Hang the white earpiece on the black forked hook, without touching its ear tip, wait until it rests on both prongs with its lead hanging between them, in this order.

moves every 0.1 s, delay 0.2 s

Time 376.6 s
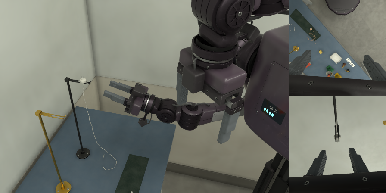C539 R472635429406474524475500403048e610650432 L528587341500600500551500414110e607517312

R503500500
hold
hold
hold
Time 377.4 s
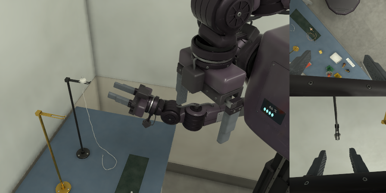C539 R473635429406474524475500403048e612649432 L528587341500600500551500414110e607517312

hold
hold
hold
hold
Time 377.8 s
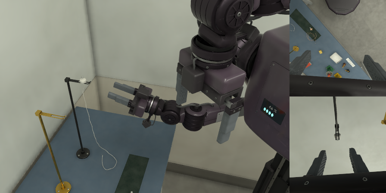C539 R473635429406474524475501403048e612649432 L528587341500600500551500414110e607517312

hold
hold
hold
hold
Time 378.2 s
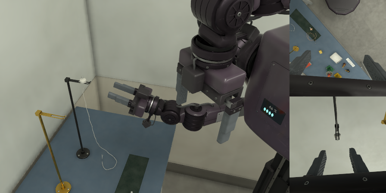C539 R473635429406474524475500403048e612649432 L528587341500600500551500414110e607517312

hold
hold
hold
hold
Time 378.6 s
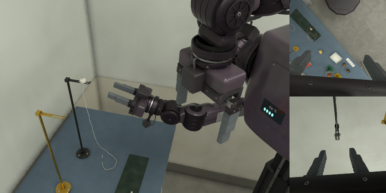C539 R473635429406474524475500403048e612649432 L528587341500600500551500414110e607517312

hold
hold
hold
hold
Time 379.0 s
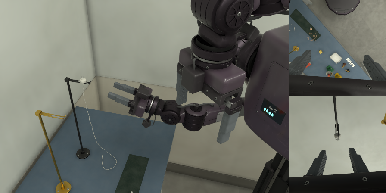C539 R473635429406474524475500403048e612649432 L528587341500600500551500414110e607517312

hold
hold
hold
hold
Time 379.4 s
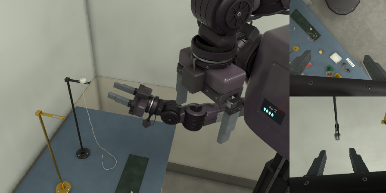C539 R473635429406474524475500403048e612649432 L528587341500600500551500414110e607517312

hold
hold
hold
hold
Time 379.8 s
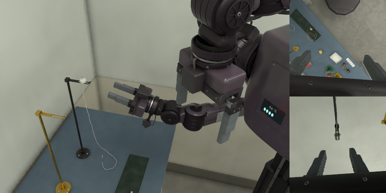C539 R473635429406474524475500403048e612649432 L528587341500600500551500414110e607517312

hold
hold
hold
hold
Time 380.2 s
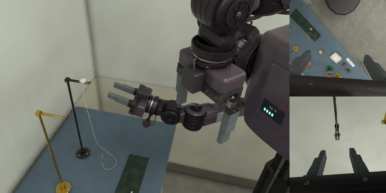C539 R473635429406474524475500403048e612649432 L528587341500600500551500414110e607517312

done
